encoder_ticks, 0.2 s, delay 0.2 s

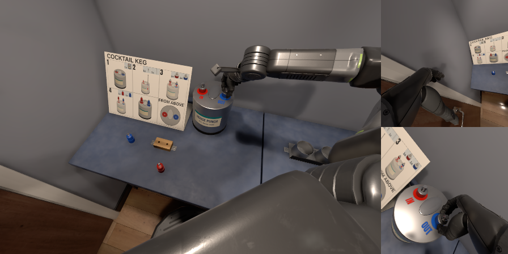R joints 103 74 -114 118 51 -63 74, 450 -360 215, 1 0 -100, 95 -30 1, 23, tips 16 27 124, 24 66 125, 7 64 125, -10 43 56, -22 42 51. L joints 9 128 29 98 122 -82 24, 343 354 612, 0 0 -100, -100 0 0, 96, tips 15 12 123, 21 -106 124, 4 -106 125, -13 -107 122, -28 -104 102. Torso joints 377. Base. Head -23 54. Camera 57 -28 659, 53 -23 -81, -40 -92 0
3219,2892,748,3394,2625,1332,2892,23,16,27,124,24,66,125,7,64,125,-10,43,56,-22,42,51,2155,3500,2377,3168,3435,1118,2324,96,15,12,123,21,-106,124,4,-106,125,-13,-107,122,-28,-104,102,377,0,0,2048,1782,2667

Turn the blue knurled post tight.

3146,2696,817,3300,2707,931,3476,8,16,41,121,22,59,123,6,56,122,-10,43,56,-22,42,51,2157,3495,2373,3178,3431,1123,2329,96,15,12,123,21,-106,124,4,-106,125,-13,-107,122,-28,-104,102,381,0,0,2048,1782,2667
